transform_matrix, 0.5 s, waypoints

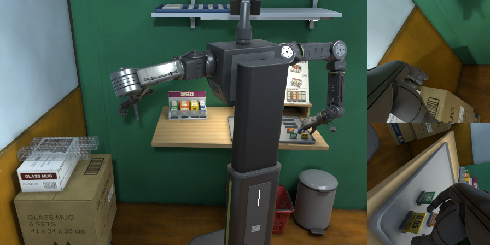R 104 -452 43, 48 -22 -85, 41 91 0, 28, tips 13 11 105, 13 68 105, 6 36 62, -8 33 56, -17 33 50. L 342 429 181, 0 0 -100, -90 -43 0, 81, tips 13 10 103, 18 -89 104, 3 -90 105, -11 -90 102, -24 -88 86. Base. Camera -1159 724 802, 86 -33 -40, -36 -93 0
right matrix: -0.771 0.414 0.484 0.104 0.352 0.910 -0.218 -0.452 -0.531 0.002 -0.847 0.043; gripper: 0.028; thumb: 0.013 0.011 0.105; index: 0.013 0.068 0.105; middle: 0.006 0.036 0.062; ring: -0.008 0.033 0.056; little: -0.017 0.033 0.050
left matrix: 0.427 -0.904 -0.001 0.342 -0.904 -0.427 -0.002 0.429 0.001 0.002 -1.000 0.181; gripper: 0.081; thumb: 0.013 0.010 0.103; index: 0.018 -0.089 0.104; middle: 0.003 -0.090 0.105; ring: -0.011 -0.090 0.102; little: -0.024 -0.088 0.086
base: 0.000 0.000 0.000

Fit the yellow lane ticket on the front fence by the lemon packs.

right matrix: -0.772 0.412 0.484 0.104 0.350 0.911 -0.218 -0.451 -0.531 0.001 -0.848 0.032; gripper: 0.026; thumb: 0.013 0.013 0.105; index: 0.013 0.065 0.105; ring: -0.008 0.034 0.055; little: -0.018 0.034 0.049
left matrix: 0.427 -0.904 -0.001 0.341 -0.904 -0.427 -0.002 0.429 0.001 0.002 -1.000 0.182
